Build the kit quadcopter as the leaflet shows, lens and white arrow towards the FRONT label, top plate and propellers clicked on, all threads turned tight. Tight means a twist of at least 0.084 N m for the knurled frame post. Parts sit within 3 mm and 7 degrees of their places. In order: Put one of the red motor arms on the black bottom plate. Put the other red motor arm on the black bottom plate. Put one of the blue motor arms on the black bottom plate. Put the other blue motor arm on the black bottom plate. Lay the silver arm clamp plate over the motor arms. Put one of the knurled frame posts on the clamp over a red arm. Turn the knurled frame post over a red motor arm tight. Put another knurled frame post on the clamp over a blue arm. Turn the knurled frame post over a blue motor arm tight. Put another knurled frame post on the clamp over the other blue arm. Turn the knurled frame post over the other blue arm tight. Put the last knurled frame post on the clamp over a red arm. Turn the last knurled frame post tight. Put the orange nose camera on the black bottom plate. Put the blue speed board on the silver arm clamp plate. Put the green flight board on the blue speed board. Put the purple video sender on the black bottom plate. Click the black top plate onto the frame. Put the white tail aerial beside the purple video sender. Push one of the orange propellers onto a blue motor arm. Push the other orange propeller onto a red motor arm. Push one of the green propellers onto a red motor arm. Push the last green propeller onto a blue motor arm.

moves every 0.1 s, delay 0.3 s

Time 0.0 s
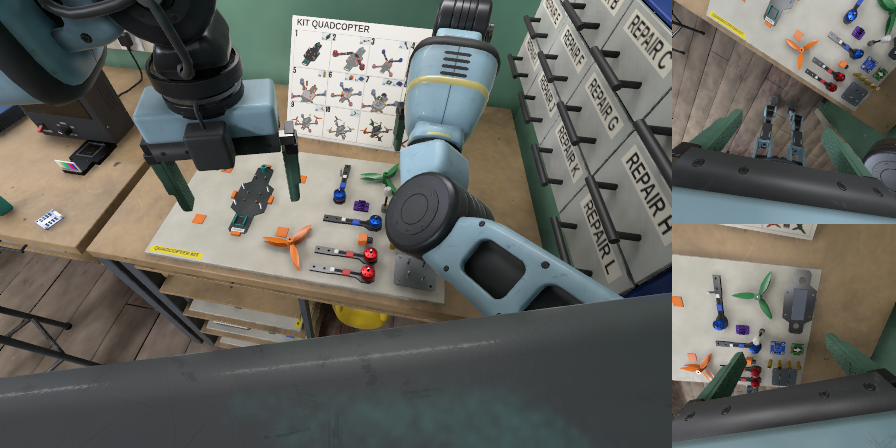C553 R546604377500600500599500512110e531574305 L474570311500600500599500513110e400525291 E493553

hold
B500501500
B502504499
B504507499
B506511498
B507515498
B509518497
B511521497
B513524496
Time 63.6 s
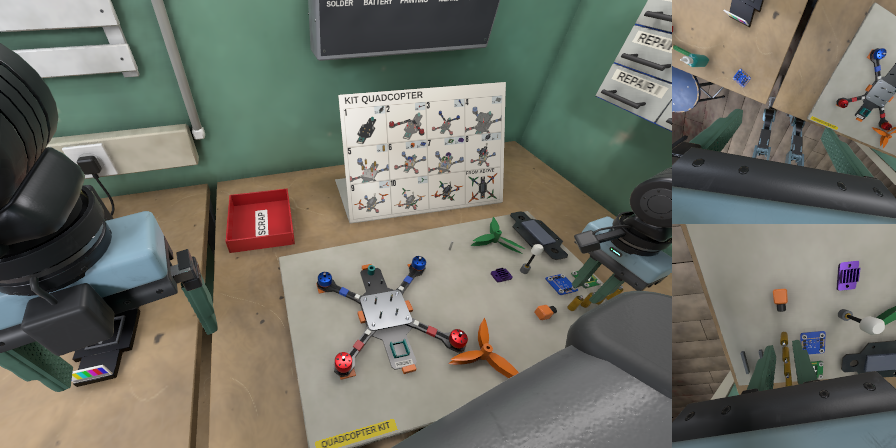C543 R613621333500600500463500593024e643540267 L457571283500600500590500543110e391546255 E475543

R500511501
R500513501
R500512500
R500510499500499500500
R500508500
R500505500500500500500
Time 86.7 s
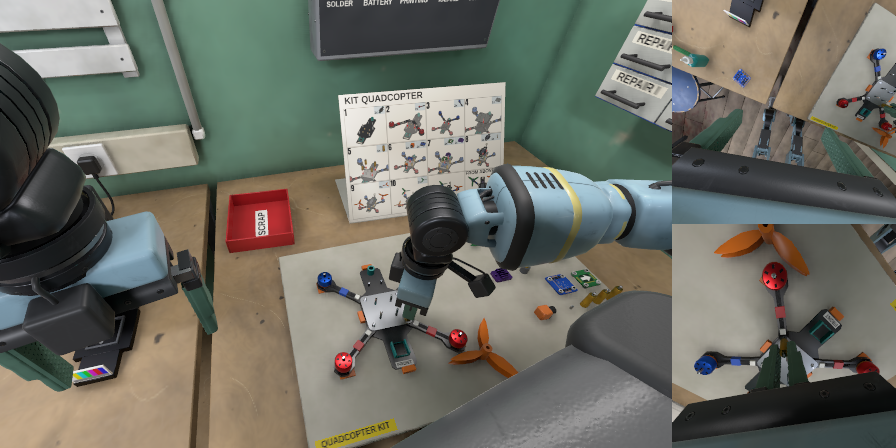C543 R534625326501600500462500408010e609559314 L457571284500600500590500543110e391546255 E475543

R500500500500548500500e500500500
R500500500500557500500
R500500500500558500500
R500500500500558500500
R500500500500558500500
R500500500501558500500e501501499
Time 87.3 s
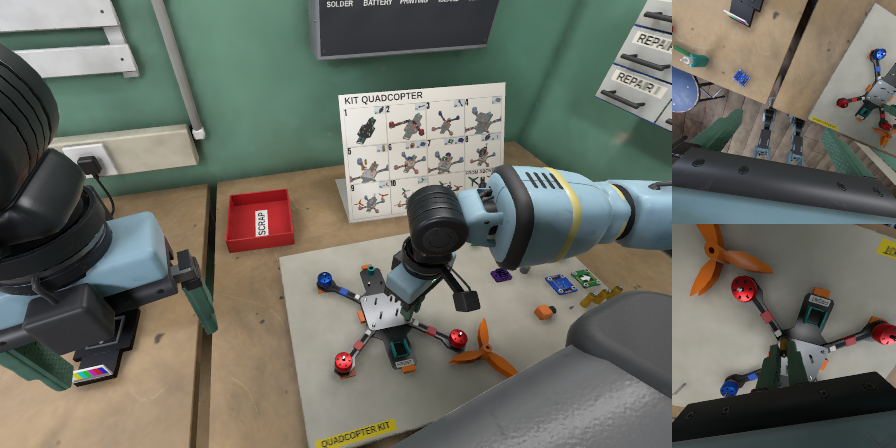C543 R534625326501600500413501451010e609560314 L457571284500600500590500543110e391546255 E475543

R500500500501558500500
R500500500500558500500
R500500500500559500500
R500500500500558500500e501502500
R500500500500558500500
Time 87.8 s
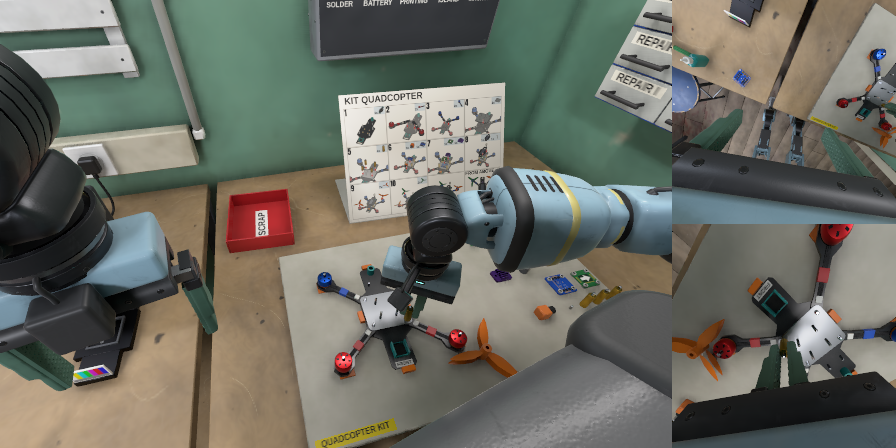C543 R534625326500600500416500554010e609562313 L456571284500600500590500543110e391546255 E475543

R500500500500558500500
R501500500500558500500
R501500500500558500500
R500500500500559500500e500501499
R500500499500559500500
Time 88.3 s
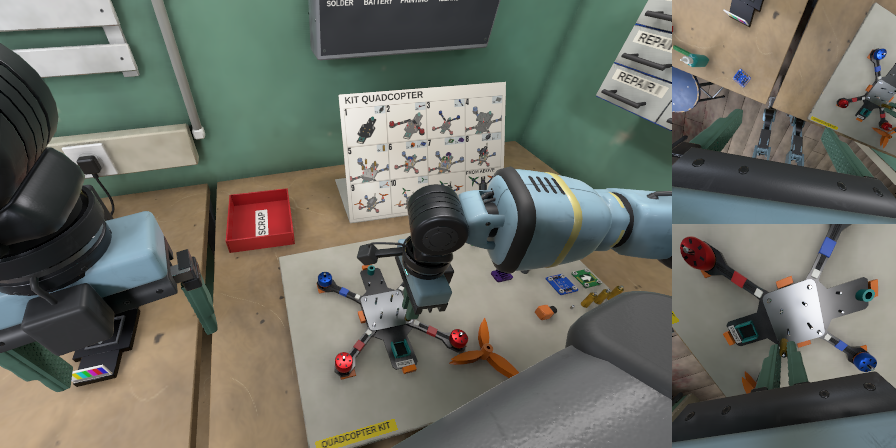C543 R534625326500600500508500600010e609564313 L457571283500600500590500543110e391546255 E475543

R500500499500558500500
R500500499500558500500
R500500499500558500500
R500500499500558500500e500501500
R500500499500558500500
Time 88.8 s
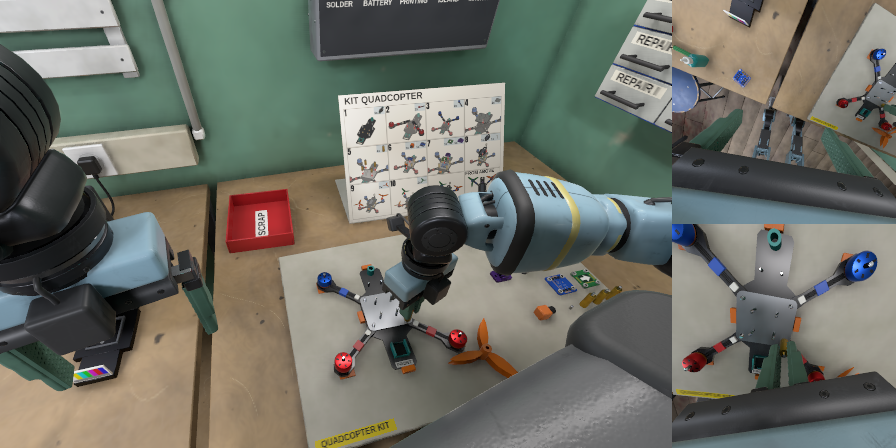C543 R534625326500600500592500540010e609566312 L457571284500600500590500543110e391546255 E475543

R500500499500558500500
R500500499500558500500
R500500499500558500500
R500500499500554500510e500502499
R500500499500534500508
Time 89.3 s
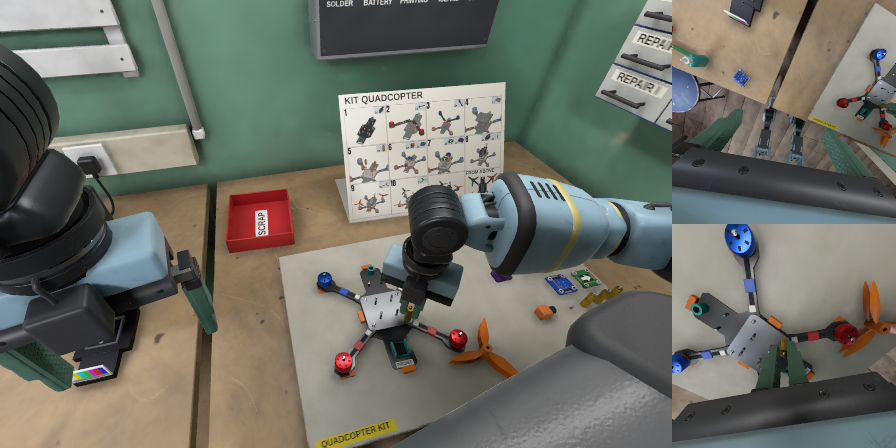C543 R534625326500600500578500438010e609568311 L457571283500600500590500543110e391546255 E475543

R500499500500513500500
hold
R500500501500496500500
R500500500500476500500
R500500500500455500500
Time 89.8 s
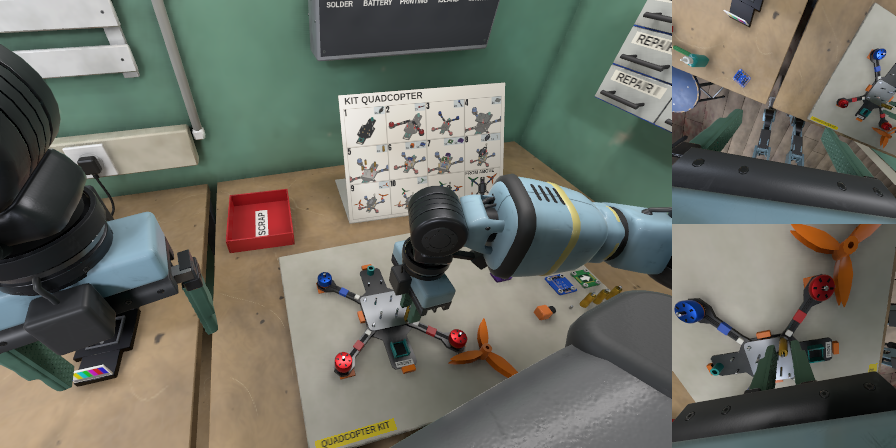C543 R534625326500600500526500403020e609569311 L457571284500600500590500543110e391546255 E475543

R500500500500444500500
R500500500500442500500
R500500500500443500500e500493502
R500500500500443500500
R500500500500442500500
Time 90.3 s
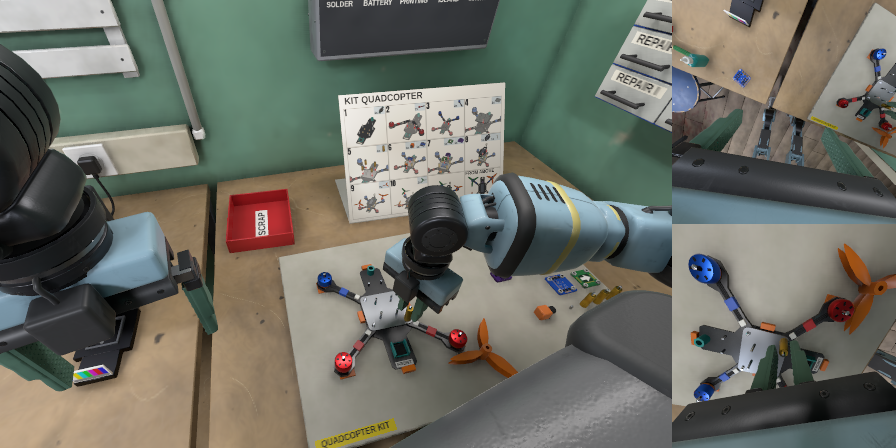C543 R534625326500600500580500440018e609568311 L457571284500600500590500543110e391546255 E475543

R500500500500442500500
R500500500500443500500
R500500500500443500500e499495502
R500500500500443500500
R500500500500442500500
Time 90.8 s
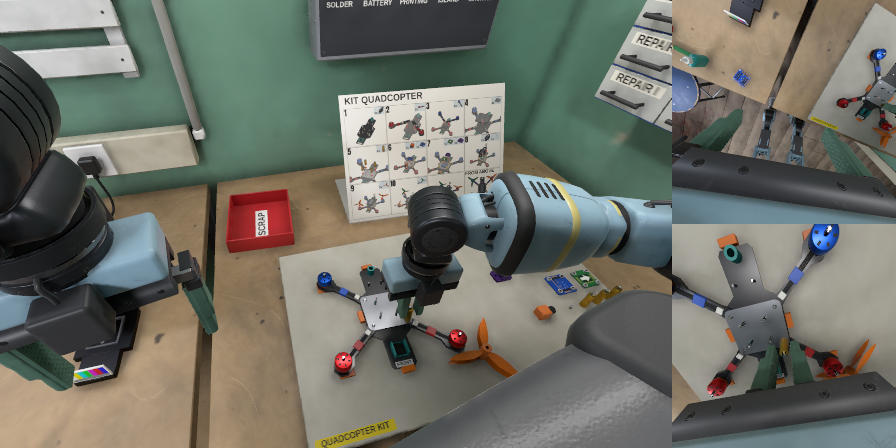C543 R534625326500600500591500541018e609566312 L456571284500600500590500543110e391546255 E475543

R500500500500442500500
R500500500500443500500e499495502
R500500500500443500500
R500500500500443500500
R500500500500442500500
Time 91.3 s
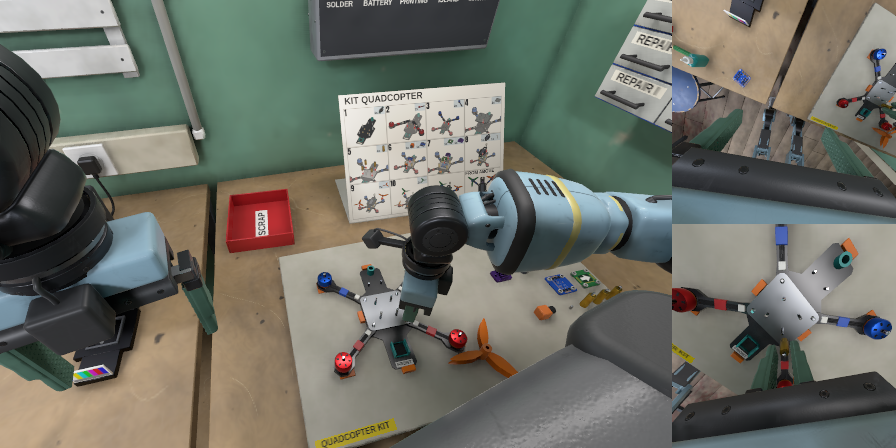C543 R534625326500600500508500600018e609563313 L456571284500600500590500543110e391546255 E475543

R500500500500442500500
R500500500500443500500e499494502
R500500500501443500500
R500499501501443500500
R500500500500442500500
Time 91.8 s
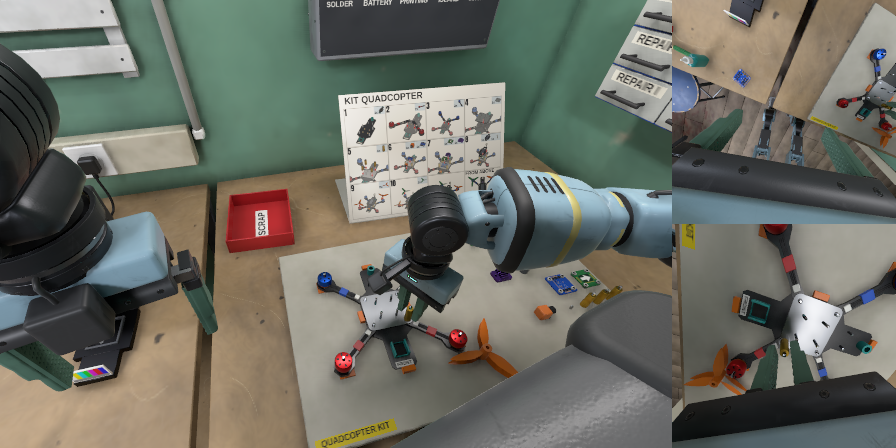C543 R534625326500600499416501555018e609561313 L457571284500600500590500543110e391546255 E475543

R500500500499442500500
R500500500500443500500
R500500500500443500500e500494502
R500500500500446500481
R500500500500466500500
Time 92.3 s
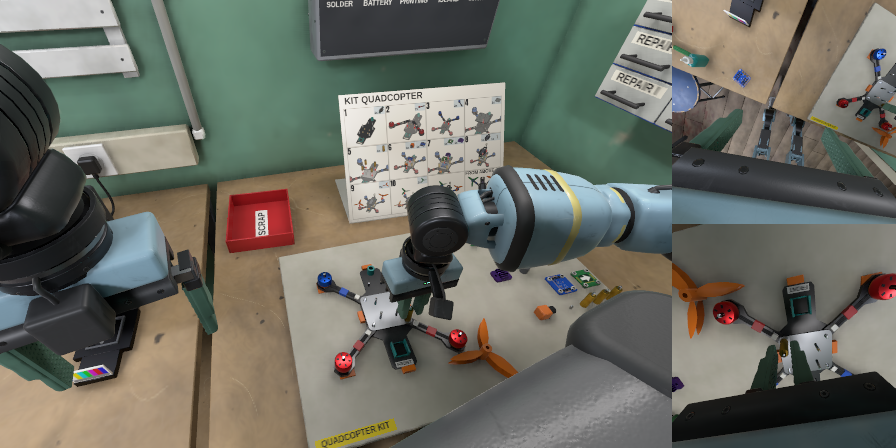C543 R534625326500600500412500453018e609560314 L457571284500600500590500543110e391546255 E475543

R500500500500488500500
hold
R500500500500500500500
hold
hold
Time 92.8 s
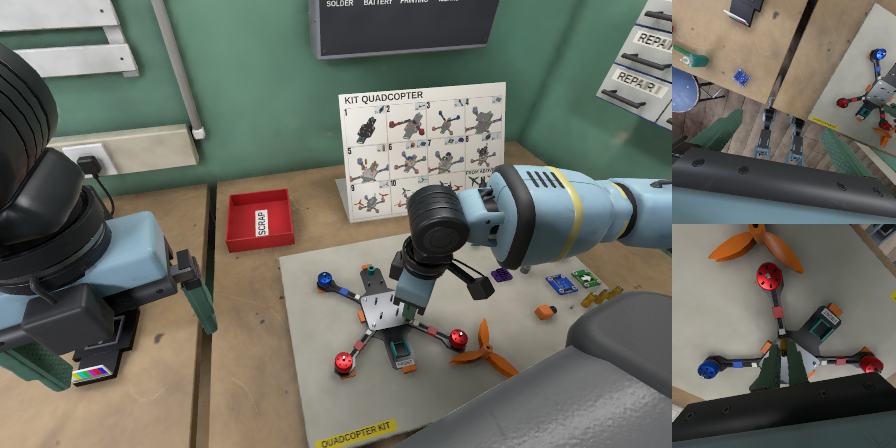C543 R534625326500600500456500410010e609558314 L457571283500600500590500543110e391546255 E475543

R500500500500524500500
R500500500500547500500
R500500500500555500500
R500500500500556500500e500501499
R500500500500556500500
R500500500500556500500
R500500500500557500500
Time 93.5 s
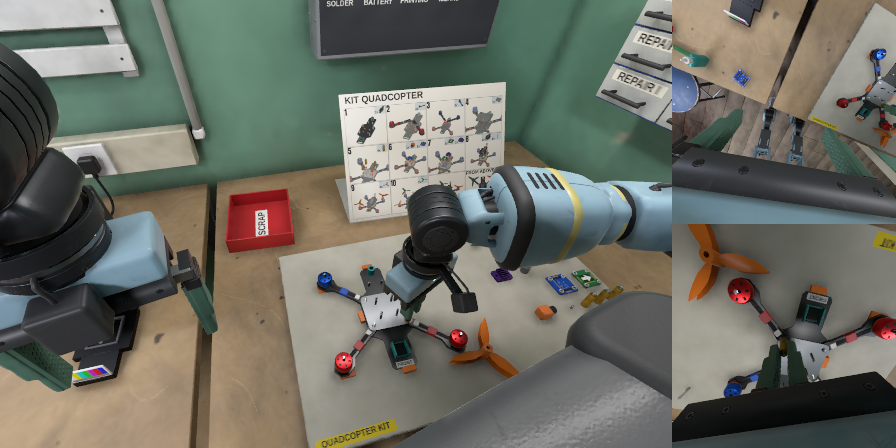C543 R534625326501600500411500455010e609560314 L457571283500600500590500543110e391545255 E475543

R500500500500557500500
R500500500500556500500e501501500
R500500500500556500500
R500500500500556500500
R500500500500556500500
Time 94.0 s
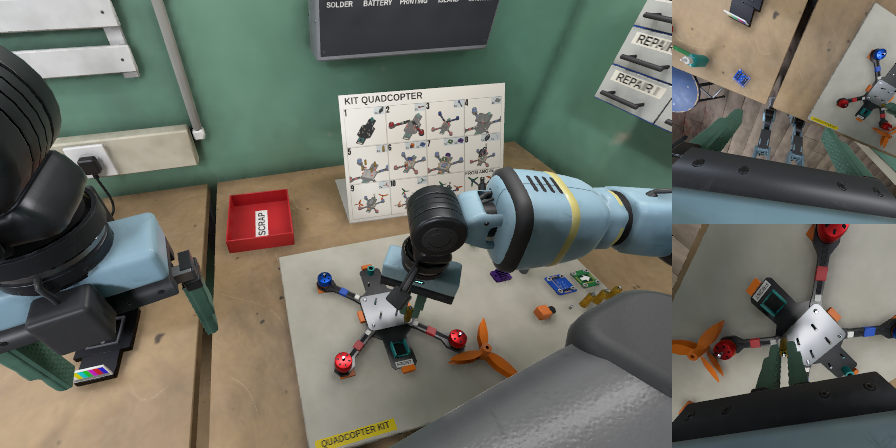C543 R534625326500600500417500555010e609562313 L456571284500600500590500543110e391546255 E475543

R500500500500557500500
R500500500500557500500e500501500
R500500500500556500500
R500500500500556500500
R500500500500556500500
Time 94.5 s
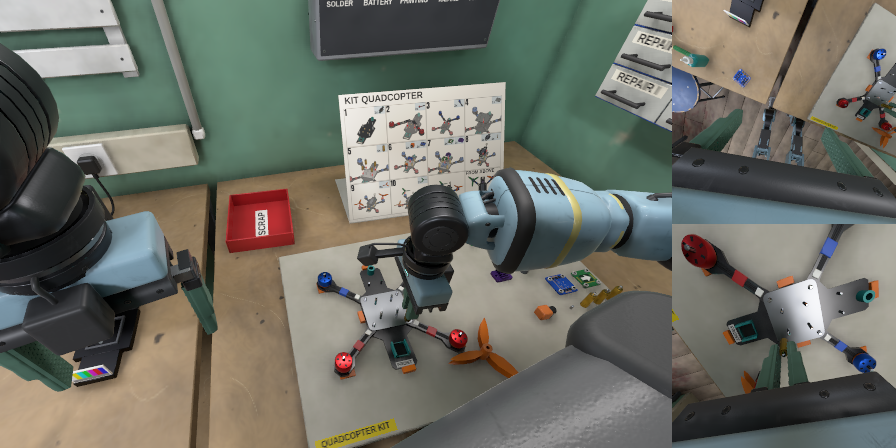C543 R534625326500600500507500600010e609563313 L457571283500600500590500543110e391546255 E475543

R500500500500557500500
R500500500500557500500e500501499
R500500500500553500500
R500500500500534500500
hold
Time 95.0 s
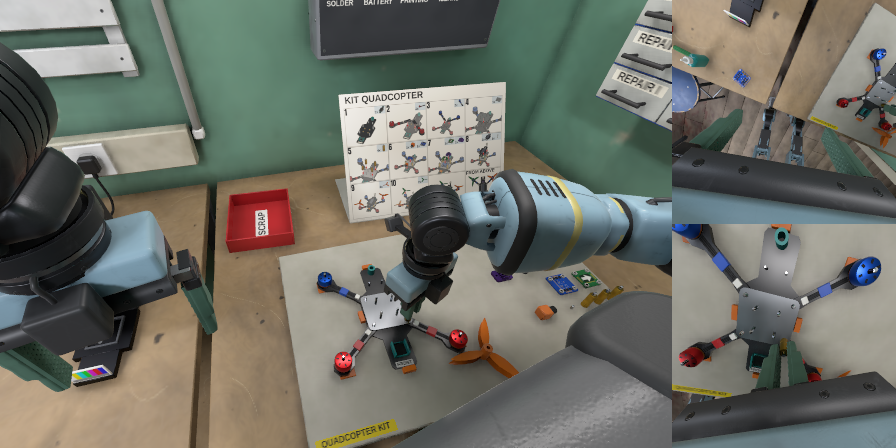C543 R534625326500600500589500545011e609565312 L457571283500600500590500543110e391545255 E475543

hold
hold
R500500500500501500510
hold
R500500500500500500500
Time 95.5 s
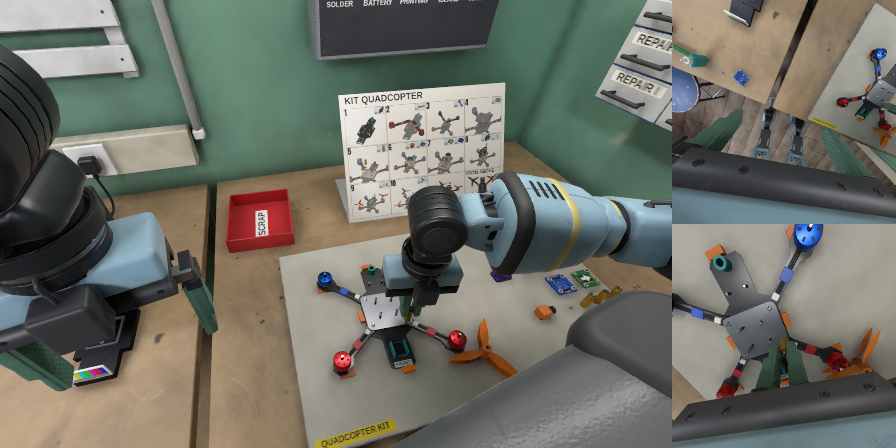C543 R534625326500600500600500507011e609566312 L457571284500600500590500543110e391546255 E475543

hold
R500494500
R500484500
R511479501500494500500
R532481503500483500500
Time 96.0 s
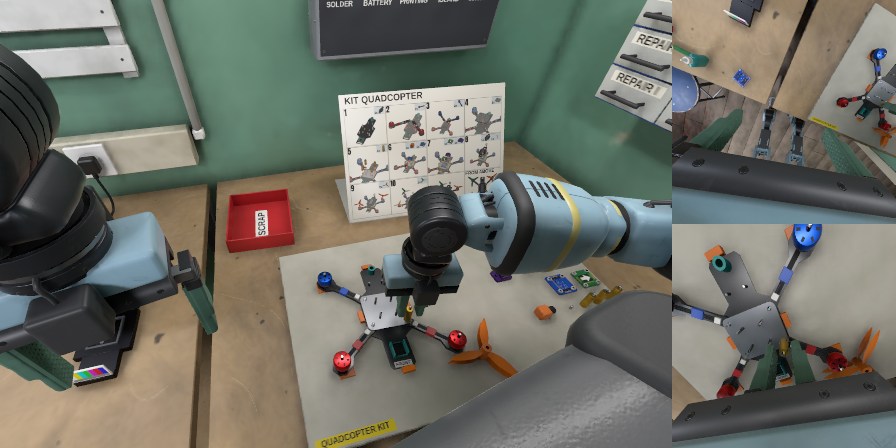C543 R534624326500600500600500506021e609566312 L457571284500600500590500543110e391546255 E475543

R548487505500475500503
R555493506500472500500
R556497506500472500500
R556498506500472500500
R556499506500472500500
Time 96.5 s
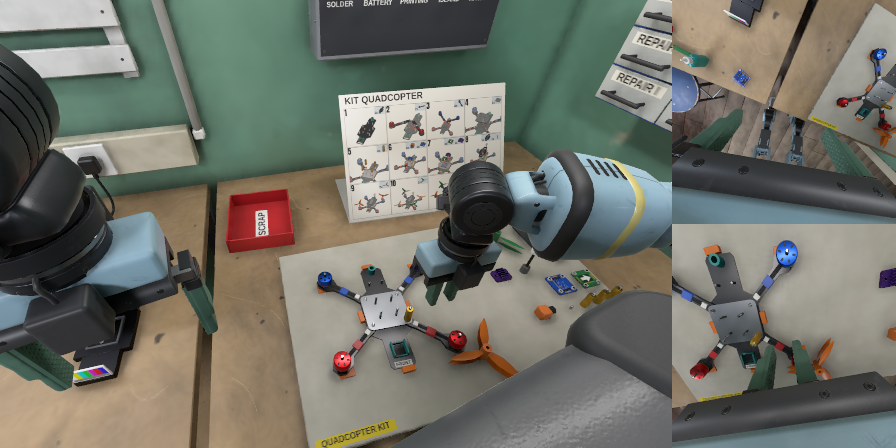C543 R551616328500600500593500537024e623556302 L456571284500600500590500543110e391546255 E475543

R556500506500472499500
R556500506500472499500
R557500506500472500500e515482466
R557501506500471500500
R556502506500471500500
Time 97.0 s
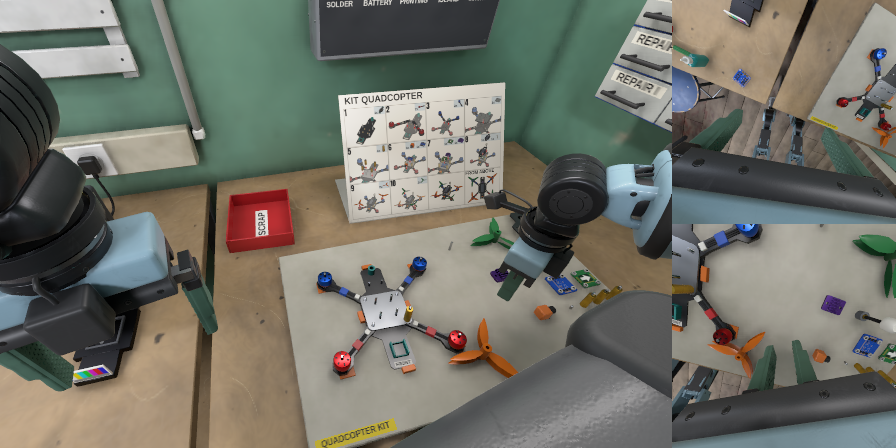C543 R581616331500600500562500578024e638543282 L457571284500600500590500543110e391546255 E475543

R555503506500472499500
R554506506500472499500
R545509505500476500500
R531511503500482500500
R517509502500489499500
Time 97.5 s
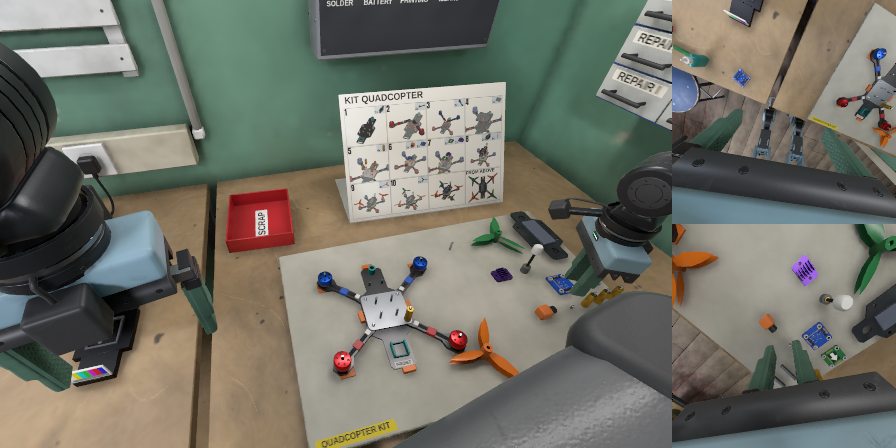C543 R612617334500600499515501599024e642535269 L457570283500600500590500543110e391546255 E475543

R506505501
hold
R500500500
hold
R500503500
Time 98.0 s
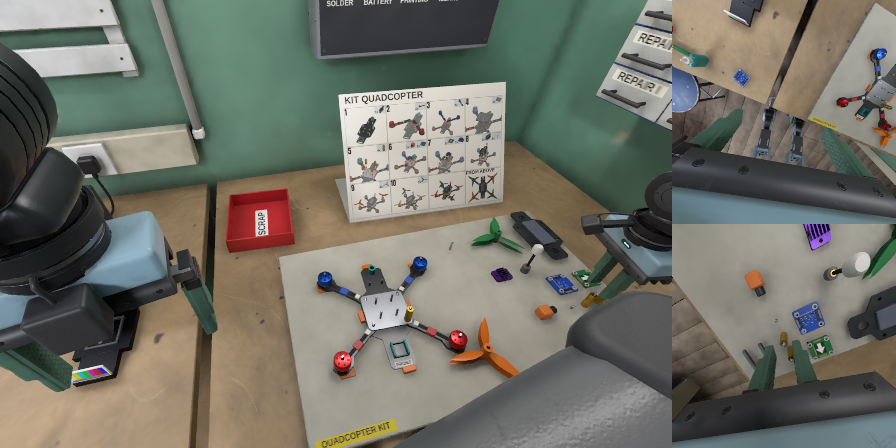C543 R620621335500600499497501600024e642535268 L457571283500600500590500543110e391546255 E475543

R501508500
R501512500
R500512500
R499511500
R500510500
R500507500
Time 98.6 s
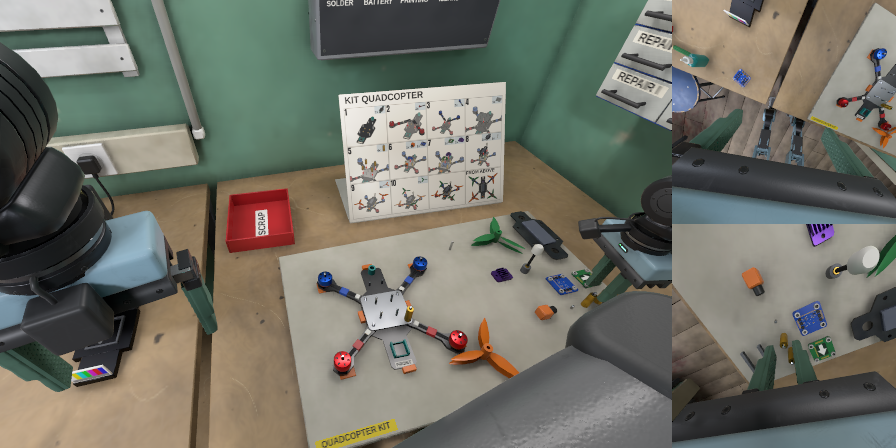C543 R621624335500600499497501600024e642536270 L457570283500600500590500543110e391546255 E475543

hold
R500501500
R500500500500500500476
hold
hold
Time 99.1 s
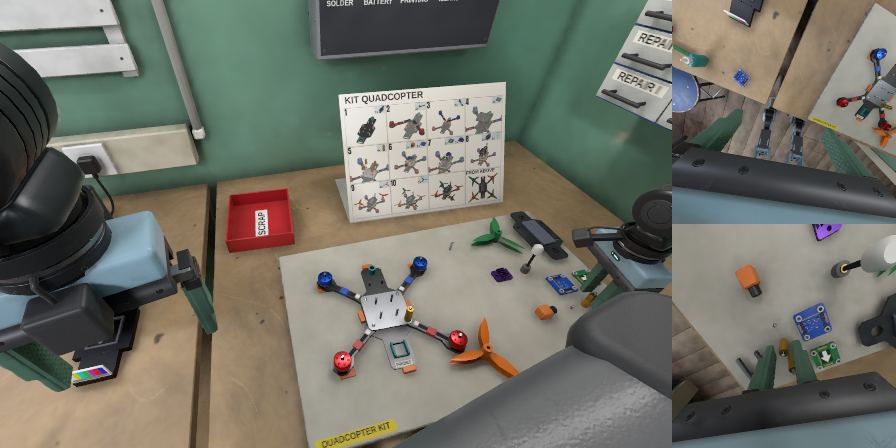C543 R621628335500600499497501600024e641536271 L457570283500600500590500543110e391546255 E475543

hold
hold
hold
R499490500500498500500
R496480500500493500500
R481474500500481500500e502500494
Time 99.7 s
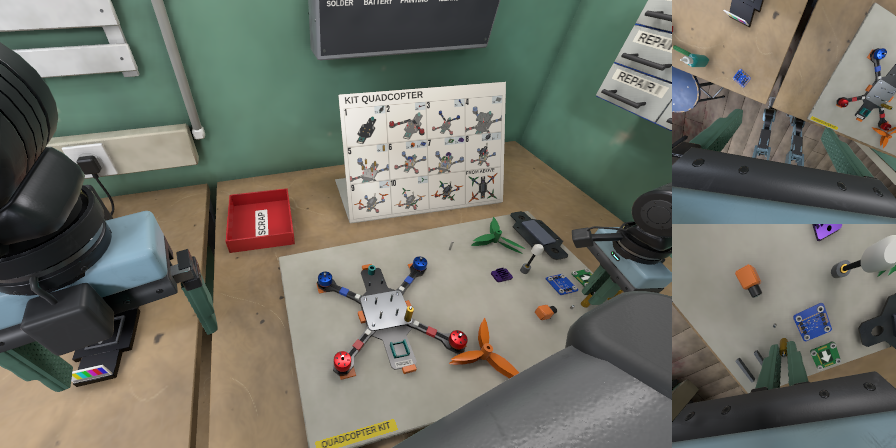C543 R621628335500600499497501600010e641536271 L457570283500600500590500543110e391546255 E475543

R464474500500469501500
R452480501500462500500
R448489501500460500500
R446494501500460500500
R445497501500461500500
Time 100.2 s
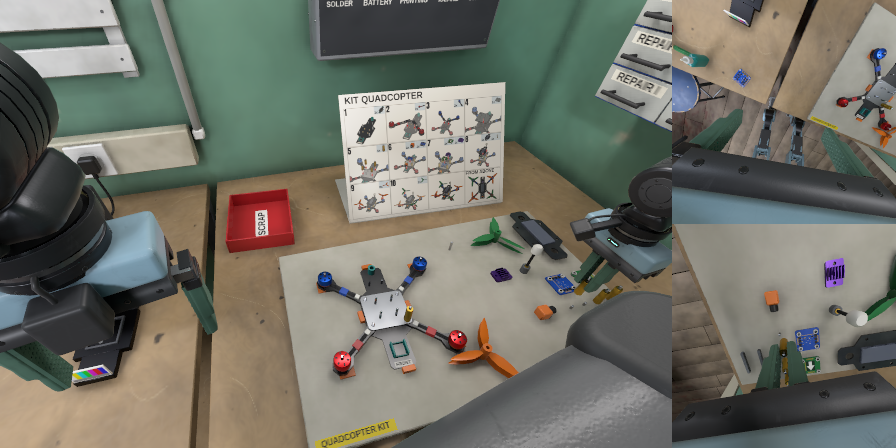C543 R607616335500600500457500590010e641537271 L457571283500600500590500543110e391546255 E475543

R444499500500461500500
R444500500499461500500
R445500500499461501500
R445500501500460501500
R445500501501461501500e470521537
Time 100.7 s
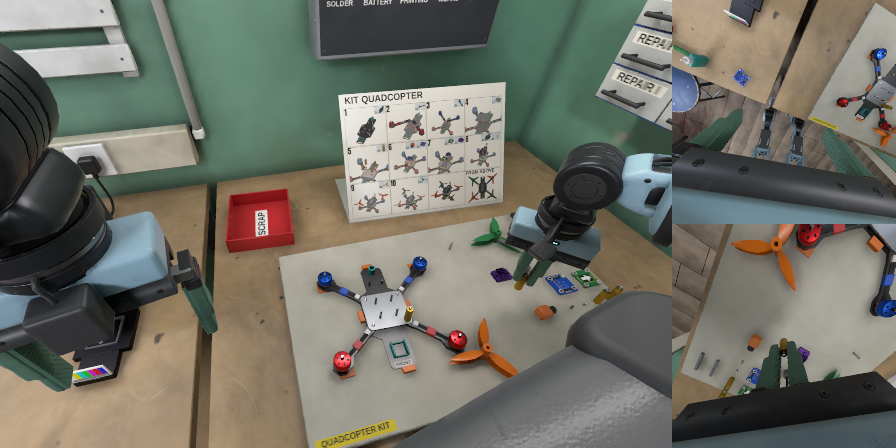C543 R578614335501600500407501537010e635546287 L457571283500600500590500543110e391546255 E475543

R444500500500461500500e466518538
R444500500500461500500
R445500500500461500500
R445500501500460500500
R445501501500460501500
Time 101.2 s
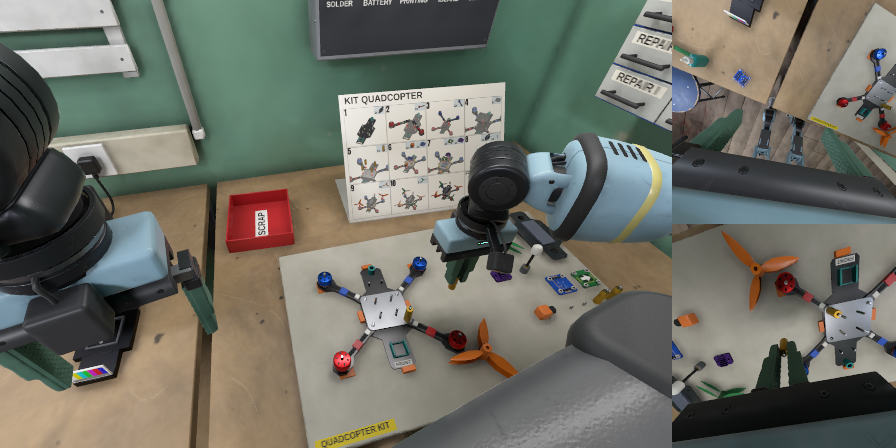C543 R548614336500600500406500465010e619557306 L457571284500600500590500543110e391546255 E475543

R447505500500462501500
R452511500501464500500
R468515500501473500500
R485517500500483501500
R496512500500492501500
